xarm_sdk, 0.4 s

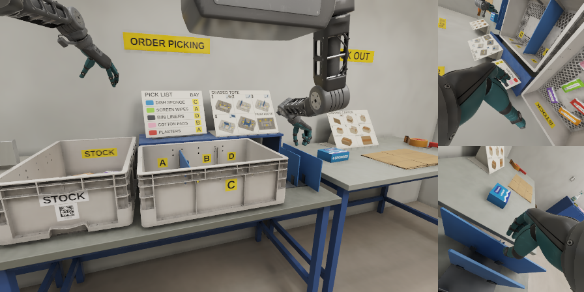R 423 -507 211, 0 -1 -100, -4 -100 1, 30, tips 15 24 124, 24 69 126, 6 69 125, -10 40 66. L 500 445 525, 58 26 -77, -8 96 26, 96, tips 15 12 123, 21 -106 124, 4 -106 125, -13 -107 122. Base. Camera -553 257 497, 92 -29 -25, -30 -95 1
right.set_servo_cartesian([422.6, -506.8, 211.3, 179.4, 0.2, -2.3])
right.set_gripper_position(262)
right.move_thumb(15.1, 24.4, 124.2)
right.move_index(23.6, 68.9, 125.5)
right.move_middle(6.4, 69.0, 125.0)
right.move_ring(-10.1, 40.0, 65.5)
left.set_servo_cartesian([499.9, 444.5, 525.1, 161.3, 35.5, 173.6])
left.set_gripper_position(850)
left.move_thumb(15.0, 12.0, 123.1)
left.move_index(21.1, -105.7, 124.2)
left.move_middle(4.0, -106.2, 125.3)
left.move_ring(-12.6, -106.9, 121.5)
base.move(0.0, 0.0, 0.0)

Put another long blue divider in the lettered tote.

right.set_servo_cartesian([423.7, -509.0, 201.4, 179.5, 0.1, -2.9])
right.set_gripper_position(261)
right.move_thumb(14.9, 23.9, 124.3)
right.move_index(23.6, 68.8, 125.5)
right.move_middle(6.4, 68.8, 125.0)
right.move_ring(-10.1, 39.9, 65.6)
left.set_servo_cartesian([499.4, 444.0, 524.5, 161.4, 35.5, 173.6])
base.move(0.0, -0.1, 0.0)
